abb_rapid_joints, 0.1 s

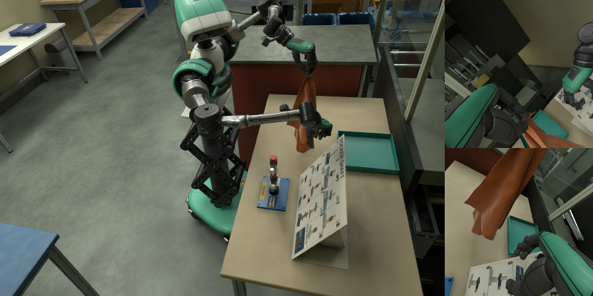R joints 100 66 -95 79 122 -70 -54, 524 -332 1110, 0 0 -100, 46 89 0, 44, tips 15 17 124, 24 77 125, 6 77 125, -10 40 66, -21 40 59. L joints 122 11 -90 94 68 -70 71, 479 -152 1309, 32 -13 -94, -88 34 -34, 0, tips 15 -35 124, 25 -50 125, 6 -50 126, -10 -43 56, -22 -42 51. Torso joints 348. Base. Camera 501 -1286 1922, -26 70 -66, 96 25 -12
T_ROB_R: MoveAbsJ [100.0,66.1,-95.1,79.4,122.0,-69.6,-54.4], vmax, fine, tool0;
T_ROB_R: g_MoveTo 44.2;
T_ROB_R: Set_thumb [15.2,17.5,124.4];
T_ROB_R: Set_index [23.7,76.5,125.3];
T_ROB_R: Set_middle [6.1,76.7,125.2];
T_ROB_R: Set_ring [-10.3,40.4,66.1];
T_ROB_R: Set_little [-21.2,39.6,59.5];
T_ROB_L: MoveAbsJ [122.4,10.6,-89.6,93.5,67.7,-69.6,71.1], vmax, fine, tool0;
T_ROB_L: g_MoveTo 0.0;
T_ROB_L: Set_thumb [15.5,-35.1,124.4];
T_ROB_L: Set_index [25.1,-49.7,125.3];
T_ROB_L: Set_middle [5.8,-49.7,125.8];
T_ROB_L: Set_ring [-10.0,-43.2,55.7];
T_ROB_L: Set_little [-21.9,-41.9,50.7];
Set_torso [348.1];
Set_base [0.0,0.0,0.0];

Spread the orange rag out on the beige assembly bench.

T_ROB_R: MoveAbsJ [100.1,66.2,-95.1,79.6,121.9,-69.5,-54.2], vmax, fine, tool0;
T_ROB_R: Set_thumb [15.2,17.6,124.4];
T_ROB_R: Set_index [24.4,76.0,125.3];
T_ROB_R: Set_ring [-10.4,40.2,65.4];
T_ROB_R: Set_little [-20.8,39.6,59.7];
T_ROB_L: MoveAbsJ [121.3,19.4,-91.9,100.9,68.2,-68.0,70.3], vmax, fine, tool0;
T_ROB_L: Set_thumb [17.1,-53.5,117.9];
T_ROB_L: Set_index [21.6,-40.8,121.5];
T_ROB_L: Set_middle [5.7,-40.5,120.6];
T_ROB_L: Set_ring [-9.9,-42.8,55.7];
T_ROB_L: Set_little [-21.3,-41.1,51.4];
Set_base [0.1,0.2,0.0];
